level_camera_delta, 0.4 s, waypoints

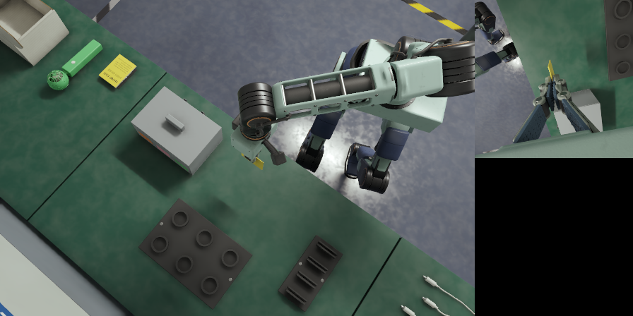R 38 901 307, 1 100 0, -61 1 -79, 1. Base. Camera 1083, 0 95 31, 100 0 0

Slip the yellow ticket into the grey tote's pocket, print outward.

R399499608500501500499 B500500500
